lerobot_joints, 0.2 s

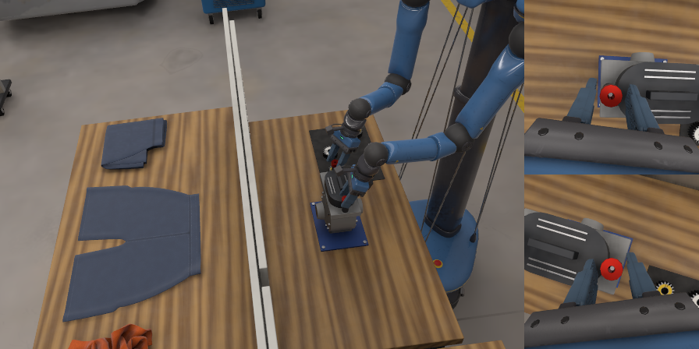R joints -17 2 111 -9 -87 -161, 519 -121 246, 44 -3 -90, -7 -100 0, 42. L joints -16 21 85 8 -85 159, 611 33 246, 30 -23 -92, -61 -79 0, 42. Torso joints 842. Base. Camera 1453 851 1582, -37 -59 -72, -80 59 -7
{"right_j1.pos": -16.7, "right_j2.pos": 1.6, "right_j3.pos": 110.5, "right_j4.pos": -9.1, "right_j5.pos": -87.4, "right_j6.pos": -161.2, "right_grip.pos": 45, "left_j1.pos": -15.8, "left_j2.pos": 21.4, "left_j3.pos": 85.0, "left_j4.pos": 8.1, "left_j5.pos": -85.4, "left_j6.pos": 158.7, "left_grip.pos": 45, "t1.pos": 842.2, "forward.pos": 0.0, "left.pos": 0.0, "turn_left.pos": 0.0}

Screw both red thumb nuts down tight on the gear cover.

{"right_j1.pos": -15.0, "right_j2.pos": 6.6, "right_j3.pos": 106.7, "right_j4.pos": -5.6, "right_j5.pos": -96.6, "right_j6.pos": -163.8, "right_grip.pos": 45, "left_j1.pos": -17.3, "left_j2.pos": 25.6, "left_j3.pos": 80.0, "left_j4.pos": 4.3, "left_j5.pos": -91.2, "left_j6.pos": 161.9, "left_grip.pos": 45, "t1.pos": 842.2, "forward.pos": 0.1, "left.pos": 0.1, "turn_left.pos": 0.0}
